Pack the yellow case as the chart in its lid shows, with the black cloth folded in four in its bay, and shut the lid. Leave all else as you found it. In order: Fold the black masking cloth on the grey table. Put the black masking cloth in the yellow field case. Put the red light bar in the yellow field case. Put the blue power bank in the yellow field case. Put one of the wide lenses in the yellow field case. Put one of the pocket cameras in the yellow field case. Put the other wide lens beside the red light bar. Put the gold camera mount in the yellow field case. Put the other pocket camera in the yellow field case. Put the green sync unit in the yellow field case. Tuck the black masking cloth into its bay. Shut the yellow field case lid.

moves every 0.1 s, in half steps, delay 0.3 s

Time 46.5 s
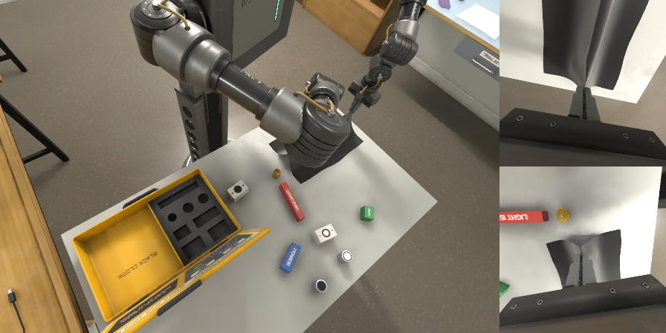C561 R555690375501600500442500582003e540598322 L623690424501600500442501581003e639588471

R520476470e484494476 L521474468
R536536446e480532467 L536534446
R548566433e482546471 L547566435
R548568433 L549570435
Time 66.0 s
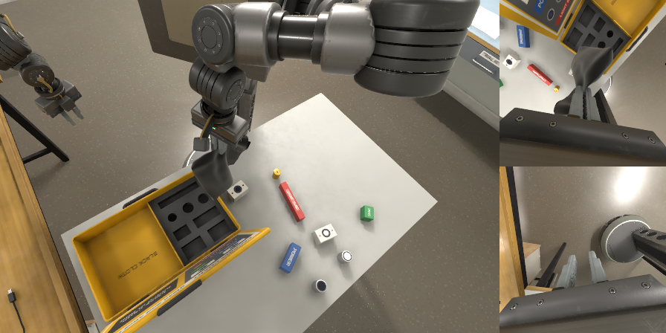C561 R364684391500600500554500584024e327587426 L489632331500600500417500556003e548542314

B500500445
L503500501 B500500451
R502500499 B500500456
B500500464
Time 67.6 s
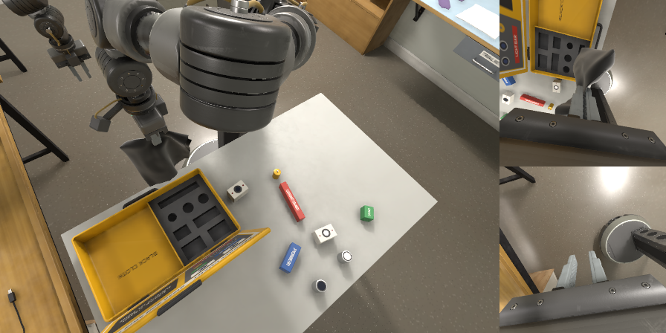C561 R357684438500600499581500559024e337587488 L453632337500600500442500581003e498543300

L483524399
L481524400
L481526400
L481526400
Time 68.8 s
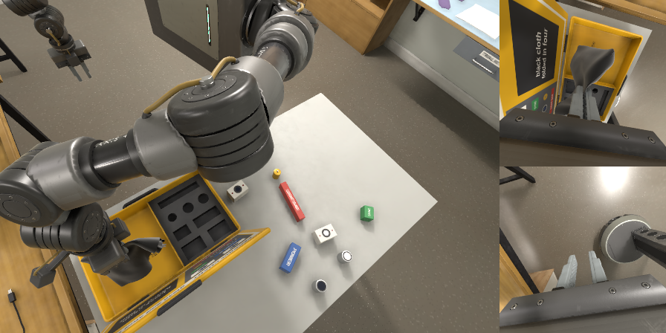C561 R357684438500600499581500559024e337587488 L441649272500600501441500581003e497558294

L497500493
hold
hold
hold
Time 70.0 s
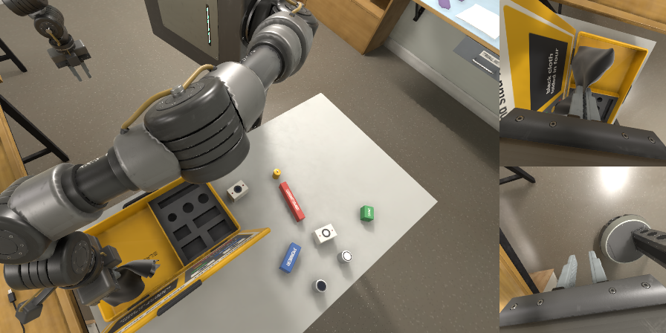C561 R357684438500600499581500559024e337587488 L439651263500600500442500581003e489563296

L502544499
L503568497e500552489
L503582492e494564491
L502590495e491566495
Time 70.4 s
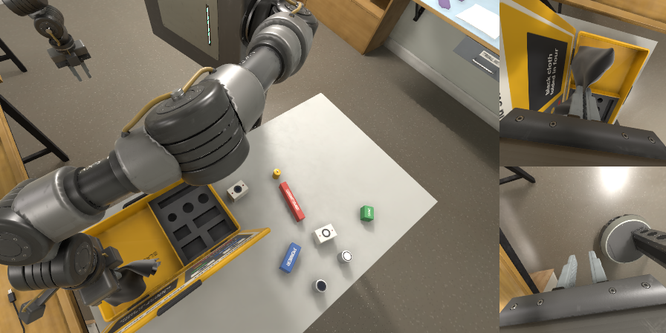C561 R357684438500600499581500559024e337587488 L439654263500600500442500581003e489564296

L499588503
L485578521
L473572539
L465562551
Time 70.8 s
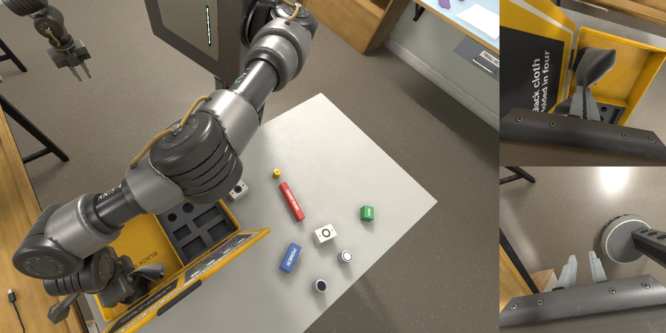C561 R357684438500600499581500559024e337587488 L440672262500600500442500581003e488577294

L462560554
L462562554
L463562552
L461562553
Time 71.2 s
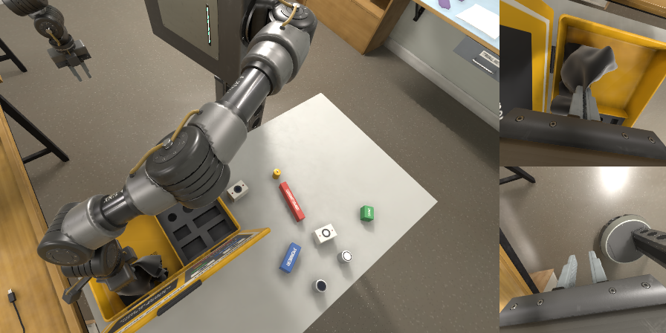C561 R357684438500600499581500559024e337587488 L434687270500600500442500581003e483588296

L461560553
L462562554
L463560552
L472550542
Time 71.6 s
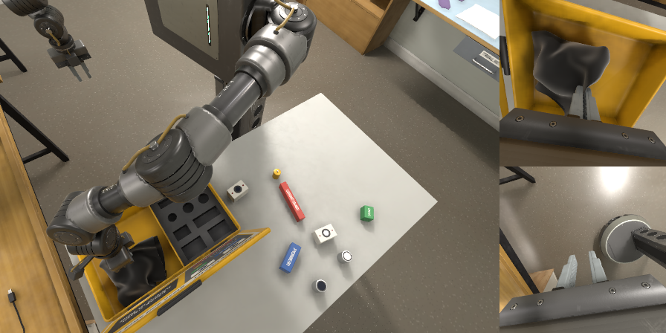C561 R357684438500600499581500559024e337587488 L426699280500600500442500581003e475598302

L480538530
L489520515
L498510505
hold
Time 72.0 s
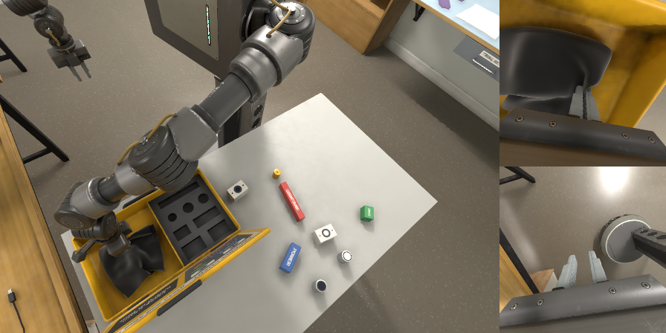C561 R357684438500600499581500559024e337587488 L418713292500600500442500581003e467608311

hold
L499502498
hold
hold
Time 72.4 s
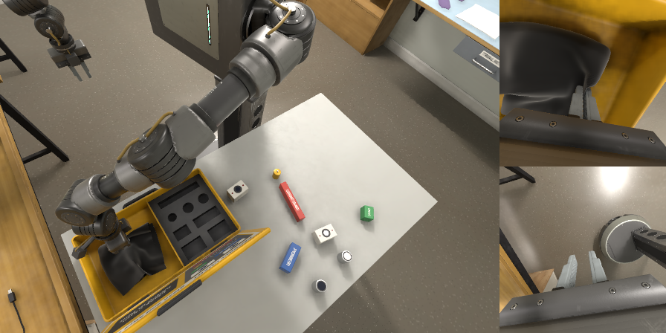C561 R357684438500600499581500559024e337587488 L417714293500600500442500581004e465611313

L502502499
L502502499500500500515
hold
hold
hold
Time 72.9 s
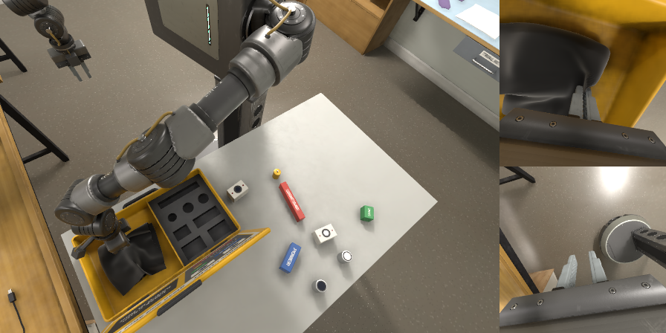C561 R357684438500600499581500559024e337587488 L417714293500600500441500581004e465611313

hold
hold
hold
hold
hold
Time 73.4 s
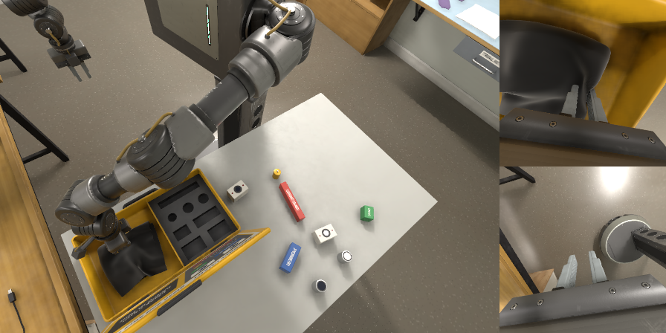C561 R357684438500600499581500559024e337587488 L417714293500600500442500581019e465611313

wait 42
L491498515
L479494532
L478464535
L482426525
L491400510
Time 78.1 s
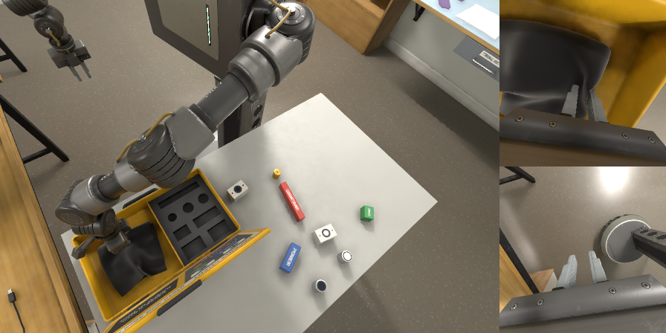C561 R357684438500600499581500559024e337587488 L416714294500600500441500581019e465611313

L500396504
L502410499
L502432499502500499500
L501462502
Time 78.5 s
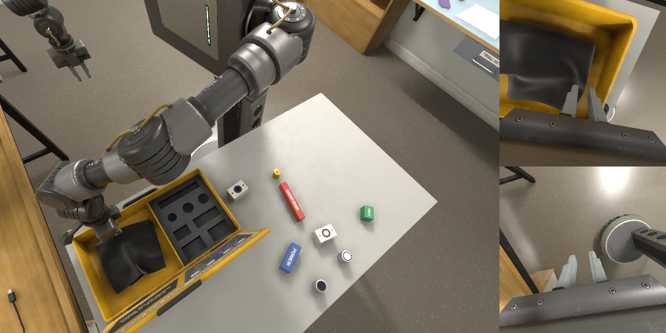C561 R357684438500600499581500559024e337587488 L412704300500600499442500581019e465600310

L500486500
hold
hold
L519500516
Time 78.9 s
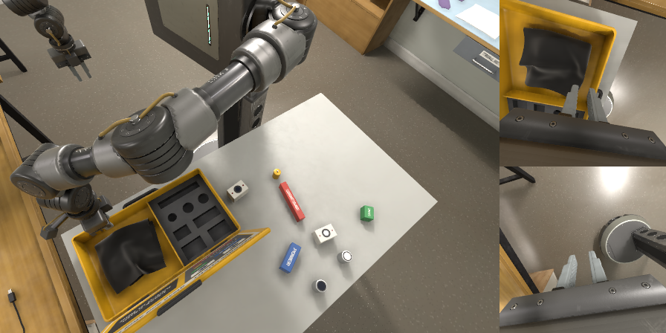C561 R357684438500600499581500559024e337587488 L412686300500600500442500581019e467590307

L541498533
L567494553
L587492570e566488456
L595492576e560488461
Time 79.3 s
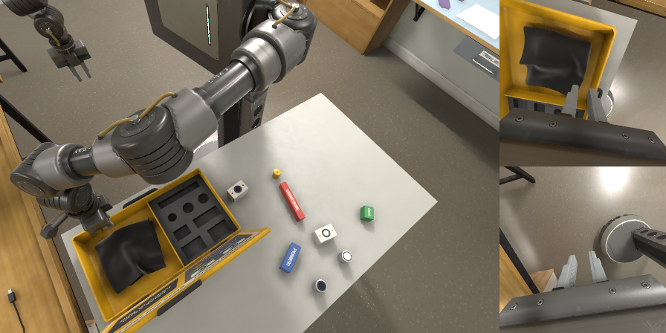C561 R357684438500600499581500559024e337587488 L414686301500600500442500581019e469589306

L590494573
L572496559
L548498539
L523498519
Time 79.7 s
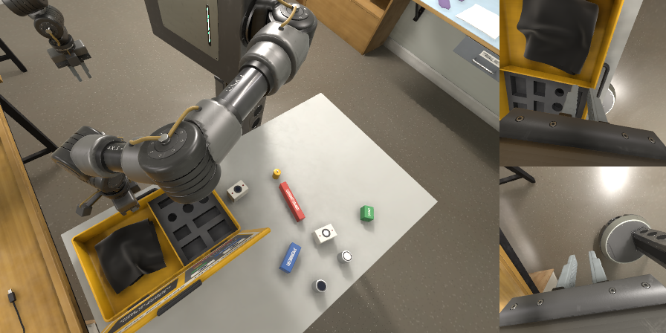C561 R357684438500600499581500559024e337587488 L431684314499600499442500581019e482587297

L507500506
hold
hold
B500500501
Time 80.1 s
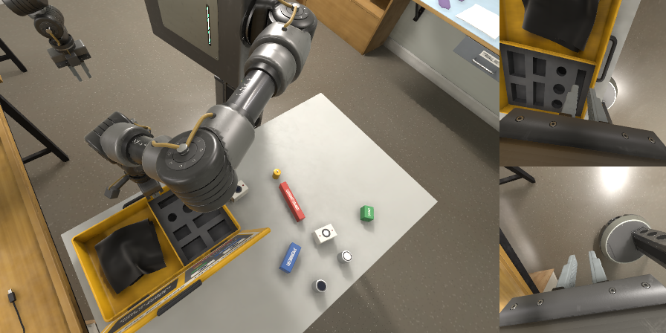C561 R357684438500600499581500559024e337587488 L442683324500600500442500581019e487587294

B500500508
B500500520
R501500497 L502500499 B500500535
B500500548
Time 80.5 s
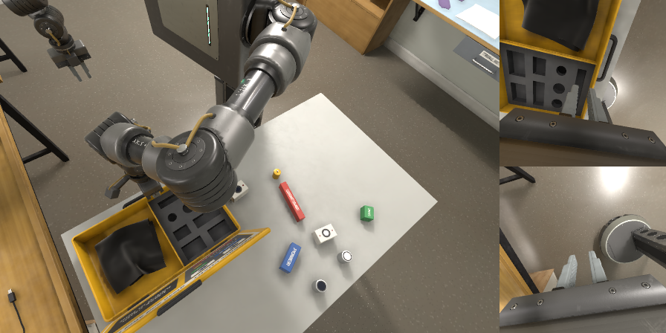C561 R357684438500600499581500559024e337587488 L442684324500600500442500581019e487587294

R502498495 L505502496 B500500558
B500500565
L503500501 B500500571
B500500572
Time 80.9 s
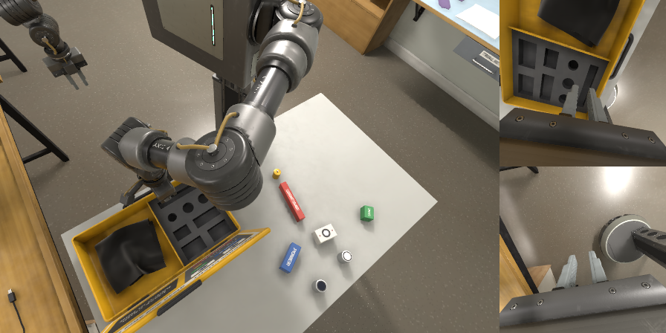C561 R357685425500600499575500567024e332587473 L453684320500600500434500575019e501587294

B500500571
B500500566
B500500558
B500500548
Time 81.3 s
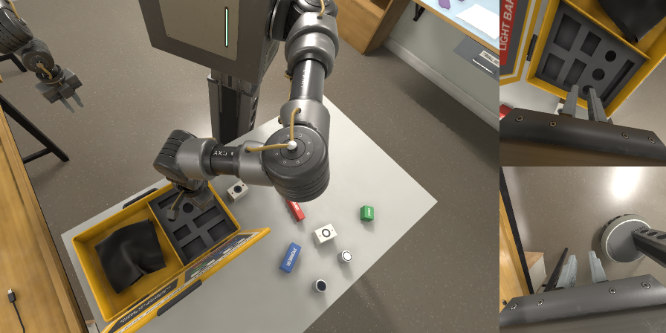C561 R362684398500600500559500581024e327587439 L478684315500600500420500560019e530587300

B500500535
L496498502 B500500522
R497500503
hold
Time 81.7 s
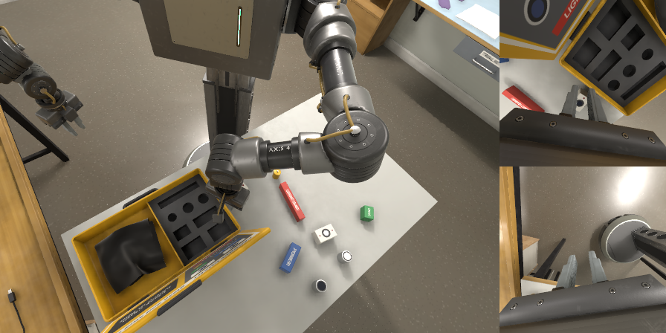C561 R371684376500600500544500590024e329587410 L500684314500600500410500544019e553587309

hold
hold
hold
L525518509500486500524
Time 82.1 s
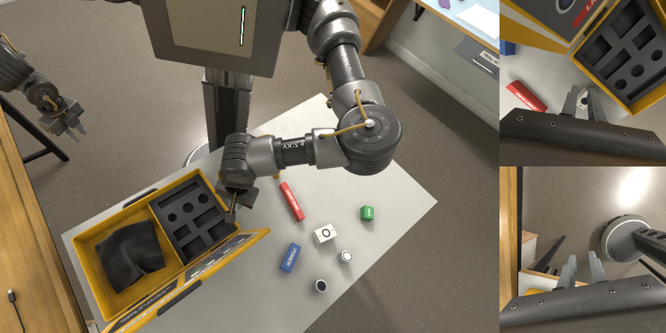C561 R373684371500600500540500592024e330587404 L504684315500600500409500541019e558587312

L550534523500472500500
L574540543500456500500
L592534557500444500500
L608520560500444500500
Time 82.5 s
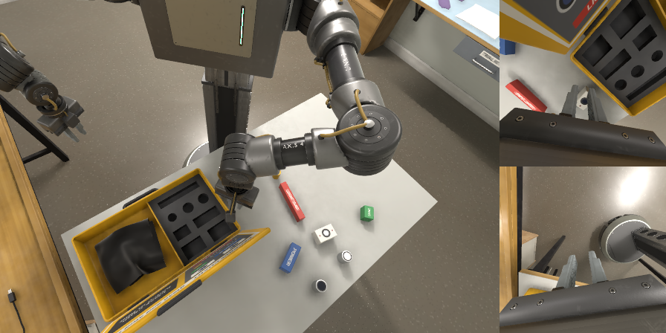C561 R373684371501600500540500592024e330587404 L505685316500600500407500537019e559588312

L617506550500446500500
L622500530500452500500e623490547
L624502514500456500500e626488561
L613512502500462500500
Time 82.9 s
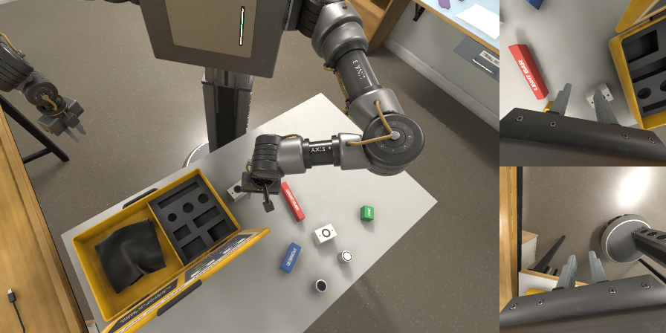C561 R373684371501600500540500592024e330587404 L525692326500600500400500501043e578596316

L595530494502470499500
L557544486502482499500
L520546481
L501530487
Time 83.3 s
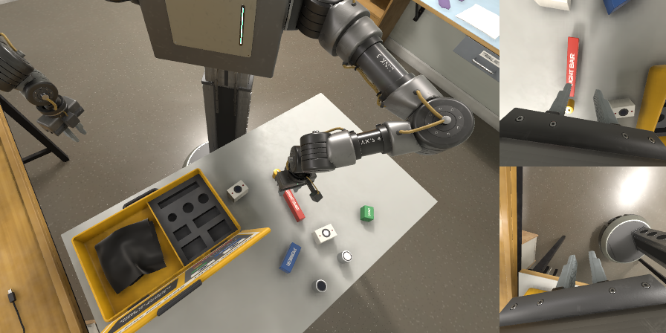C561 R373684372501600500540500592024e330587404 L550693330500600499406499467043e604595328

hold
hold
hold
hold
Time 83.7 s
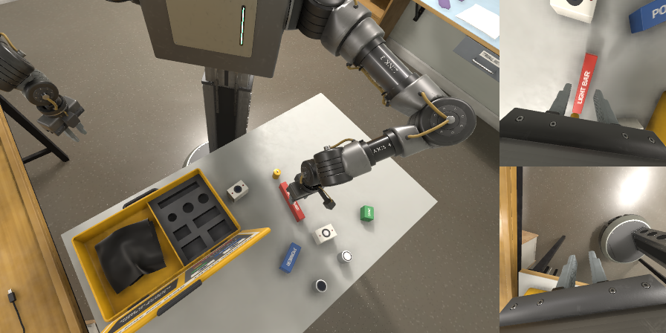C561 R373684371500600500540500592024e330587404 L558702327500600501409500460043e609599333

hold
L499524498
L498548496
L500554500
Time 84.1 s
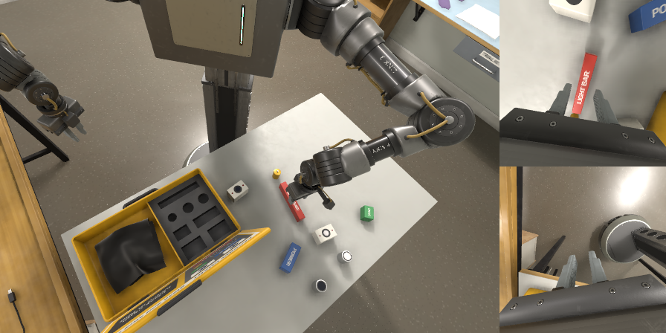C561 R373684372500600500540500592024e330587404 L558702327500600500408500460043e609599333

L500546500
L502528499
hold
hold
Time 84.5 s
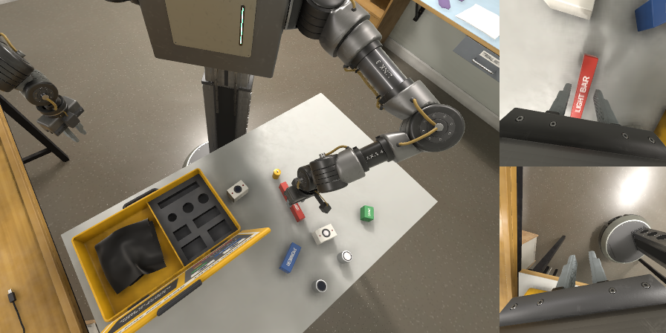C561 R373684371500600500540500592024e330587404 L558710327500600501408500460043e608605333

hold
L500500500500500500460
L500500500500500500460
L500500500500500500460
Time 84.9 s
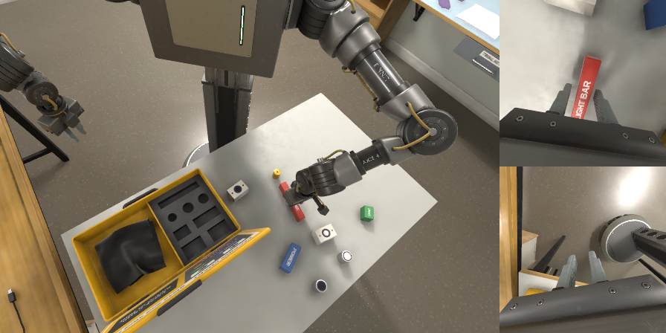C561 R373684371500600500540500592024e330587404 L558713327500600500408500460043e607607333

L498500501500500500473
hold
hold
L500486500e500486496
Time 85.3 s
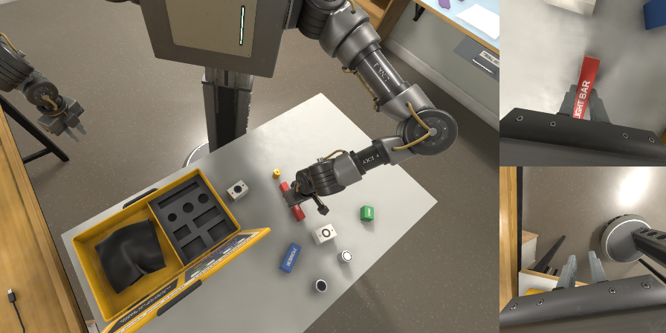C561 R373684371500600500540500592024e330587404 L558713327500600500408500460024e607607333

L500462500e505472496
L492432501500496500500e504458494
L477408503500488500500e497444486
L450410505500474500500
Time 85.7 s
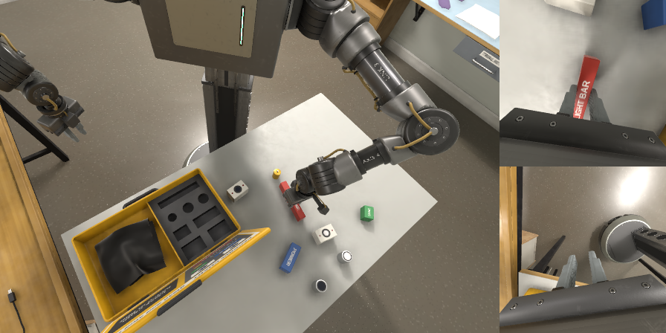C561 R373684371500600500540500592024e330587404 L558711327500600500408500460023e607606333

L416436506500456500500
L393464507501446497500
L380482508502440499500
L378492508502438499500e372502446
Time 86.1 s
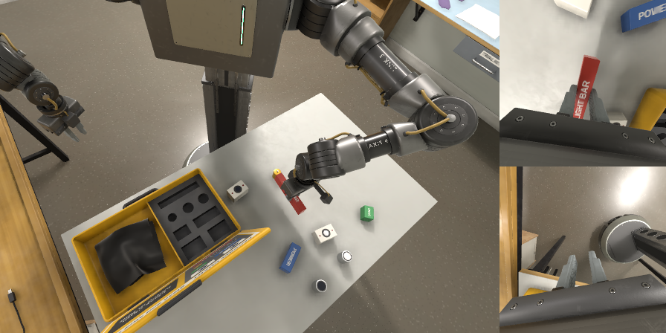C561 R373684372500600500540500592024e330587404 L550693328499600499415499447023e606596330

L382494511500440500500e372500457
L382494511500440500500e367486465
L383494511501438502500e371488479
L381492510500438500500e379498489
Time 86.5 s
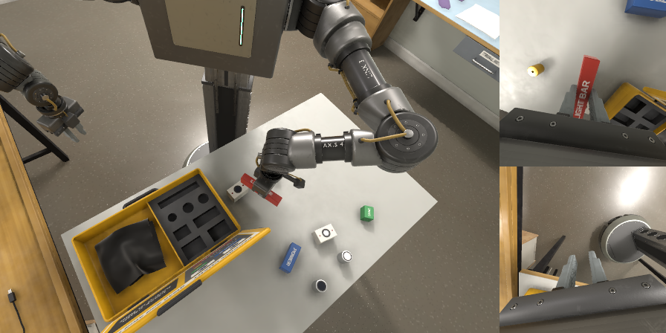C561 R373684371500600500540500592024e330587404 L524690329501600500447500415023e581595317

L382494511500440500500e378494498
L383494509499440503500e379484506
L383492509499440503500e385490514
L383494509500438500500
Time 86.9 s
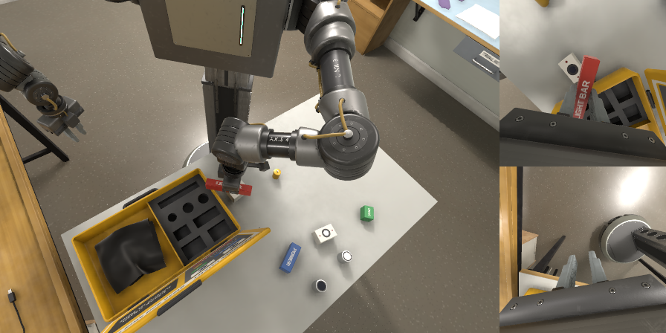C561 R373684371500600500540500592024e330587404 L499689332501600500490501401023e553594312

L383498511500440500500
L398514509499448503500
L425540507499460503500
L456554503498476501500
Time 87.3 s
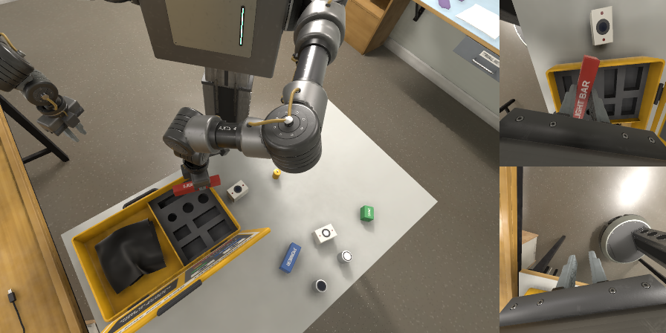C561 R373684372500600500540500592024e330587404 L473688334501600500535500406023e527593315

L483556500498490501500
L499542498
L502520499
L502504499
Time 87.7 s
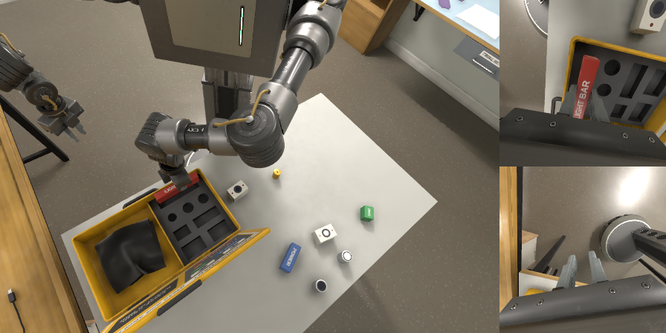C561 R373684371500600500540500592024e330587404 L458696335501600500558500418023e512601321

L503500501500500500500
hold
hold
hold
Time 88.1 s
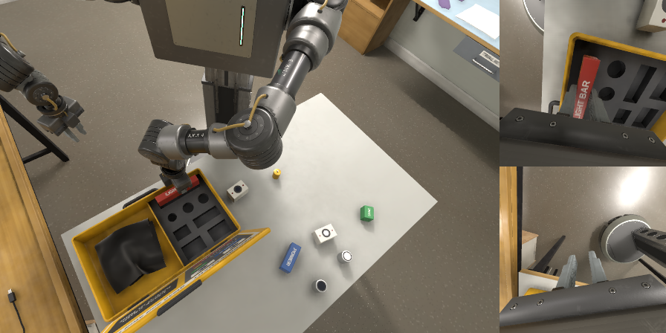C561 R373684371500600500540500592024e330587404 L458701335500600500558500419023e511605322

L500498500
hold
L499498498
hold
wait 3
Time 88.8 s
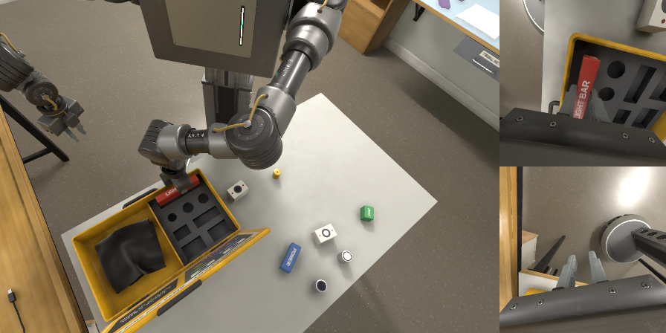C561 R373684371500600500540500592024e330587404 L458701335500600500558500419023e511605322

L498498494500498500500
L497502493
L498506496e496498502
L502510499e498500501
L503510501
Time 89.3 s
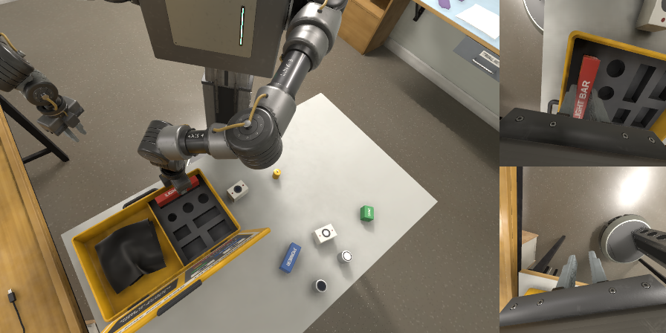C561 R373684372500600500540500592024e330587404 L458700334500600500559500419023e511605322

L501510502
L500510500
L500512500
L500510500
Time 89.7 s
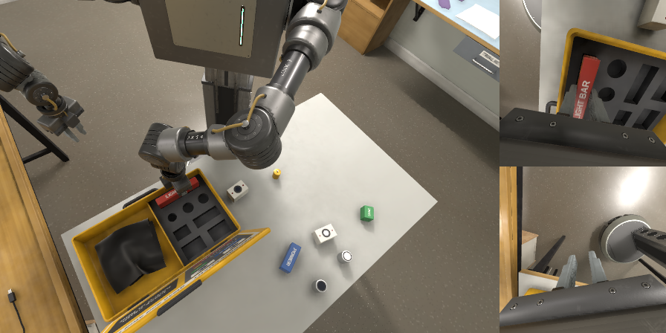C561 R373684371500600500540500592024e330587404 L458703334500600500559500419023e511606323

L502510499
L502510499
L500512500
L500512500
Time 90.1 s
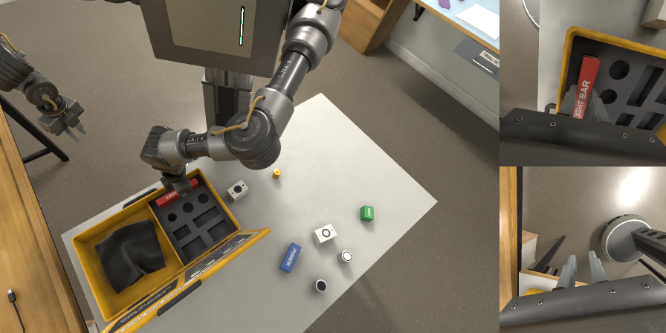C561 R373684371500600500540500592024e330587404 L458705334500600500558500419023e510607323

L500510500
L502508499
hold
hold
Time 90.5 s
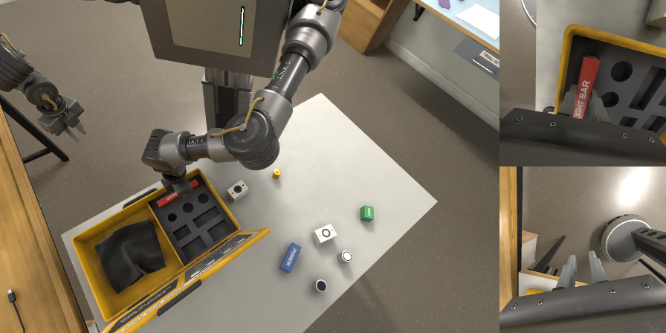C561 R373684372500600500540500592024e330587404 L458708334500600500559500419023e510609324

L500500500
hold
L500500500500500500512
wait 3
L502494499
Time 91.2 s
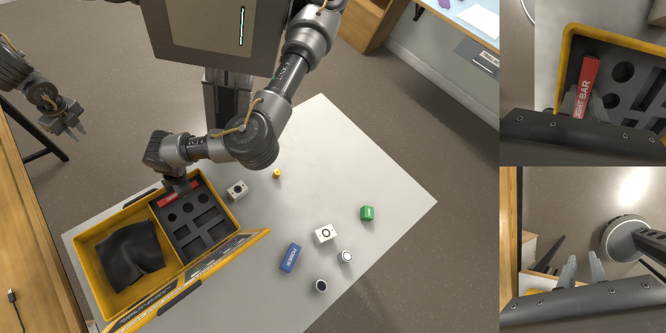C561 R373684371500600500540500592024e330587404 L458709334500600500558500419023e510610324

L507468497
L519442492500498500500
L548428485e549444467
L579430481500496500500
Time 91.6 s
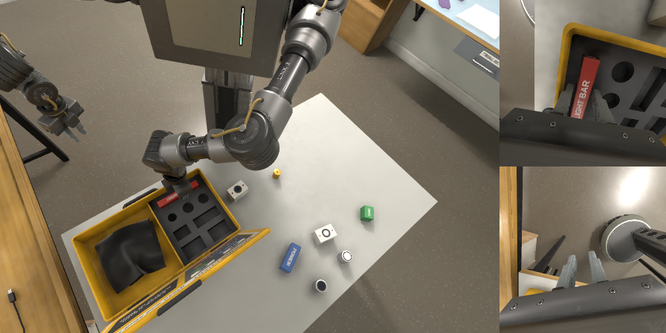C561 R373684371500600500540500592024e330587404 L458708334500600500558500419035e510610324

L604454479500494500500
L619480480502492499500
L627494479502492499500e620488477
L625498477500494500500e621486485
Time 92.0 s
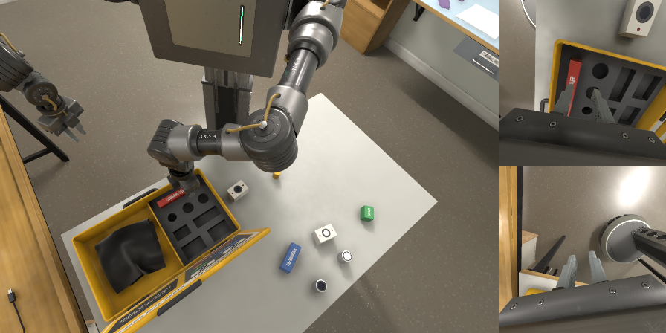C561 R373684372501600500540500592024e330586404 L468694331500600499560500420035e521600317

L622498476502494499500e619488495
L622498472502492499500
L618496465500490500500
L618498456499490498500
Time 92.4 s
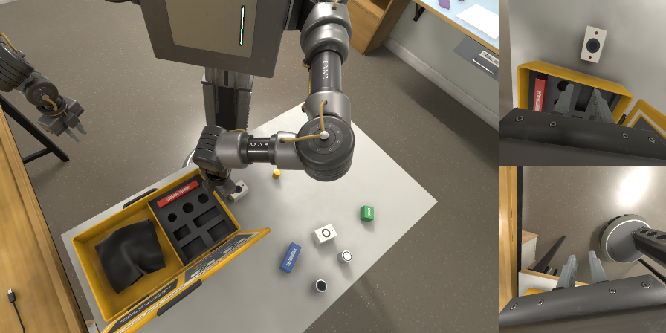C561 R373684371500600500540500592024e330587404 L494692326499600499564500423035e546596312

L613498448500490500500
L608496437500490500500e594480529
L597496424499488498500
L586496413500486500500
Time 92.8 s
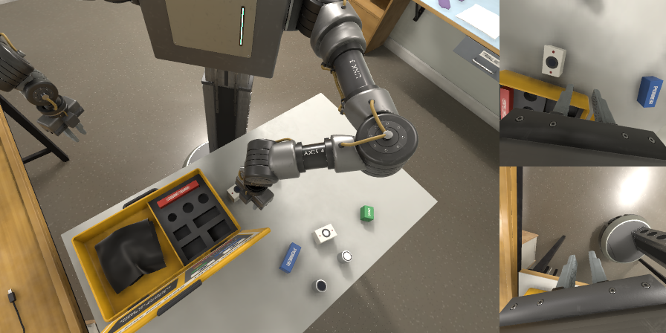C561 R373684371500600500540500592024e330587404 L519691318500600500569500427035e573594315

L579496407502484499500
L569502403500480500500
L541520405499474498500
L516540418499472498500e454524482
